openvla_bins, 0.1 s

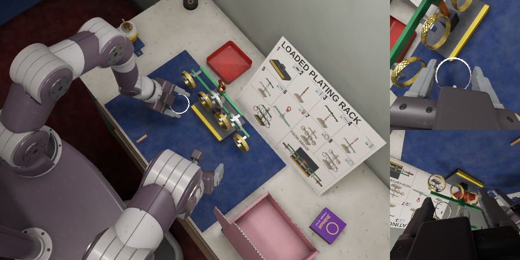R 28 107 1227, 28 -27 92, -96 -6 28, 80. L -48 -83 1401, 60 22 77, -40 91 5, 64. Base. Camera 1387, 1 -34 -94

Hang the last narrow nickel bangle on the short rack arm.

128 128 128 128 128 128 218 129 127 125 140 133 135 140 128 128 128
